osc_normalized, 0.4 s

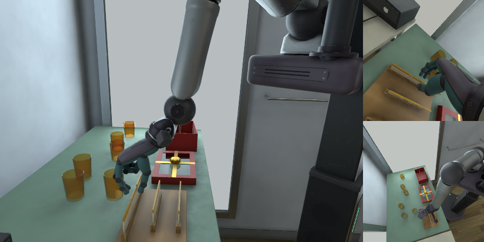R 240 480 881, 0 0 -100, 69 72 0, 20, tips 15 30 125, 24 64 125, 6 64 125, -10 40 66, -22 39 60. Base. Camera -215 745 1210, 70 -66 -28, -68 -74 3

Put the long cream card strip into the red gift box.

[0.003, 0.001, -0.067, 0.000, 0.000, 0.000, 0.59, 0.000, 0.000, 0.000, 0.000, 0.000, 0.000, 0.000, 0.000, 0.000, 0.000, 0.000, 0.000, 0.000, 0.000, 0.000, 0.000, 0.000, 0.000]
